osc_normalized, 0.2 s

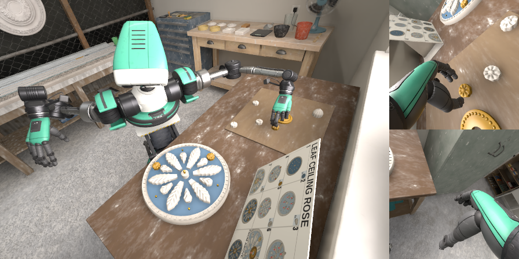R 285 -414 1021, -2 2 -100, 93 -36 -2, 96, tips 15 -12 123, 21 106 124, 4 107 126, -12 107 121, -28 104 102. L 477 529 862, 11 7 -99, -47 88 1, 46, tips 15 -17 124, 24 -77 125, 6 -78 125, -10 -40 66, -21 -39 60. Base. Camera 930 -107 1486, -68 27 -68, 45 89 -10

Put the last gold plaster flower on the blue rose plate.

[0.000, 0.000, 0.000, 0.000, 0.000, 0.000, -1.00, 0.000, 0.000, 0.000, 0.000, 0.000, 0.000, 0.000, 0.000, 0.000, 0.000, 0.000, 0.000, 0.000, 0.000, 0.000, -0.005, 0.009, -0.025, 0.000, 0.000, 0.000, 0.04, 0.000, 0.000, 0.000, 0.000, 0.000, 0.000, 0.000, 0.000, 0.000, 0.000, 0.000, 0.000, 0.000, 0.000, 0.000, 0.000, 0.000, 0.000]
